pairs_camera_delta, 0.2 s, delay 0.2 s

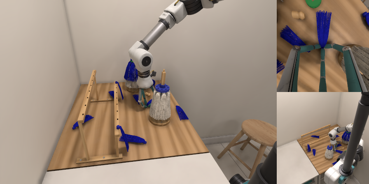R 50 77 892, 10 80 60, 34 54 -77, 8, tips 0 -13 199, 8 5 199, -7 4 198. Base. Camera 518, 1 -87 -49

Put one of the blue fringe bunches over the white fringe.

position x=-3 y=-22 z=-17 grip=-8 thumb thumb_x=+0 thumb_y=+6 thumb_z=-2 index index_x=-8 index_y=-5 index_z=-3 middle middle_x=+7 middle_y=-3 middle_z=-3 | base forward=+0 left=+0 turn_left=+0.0
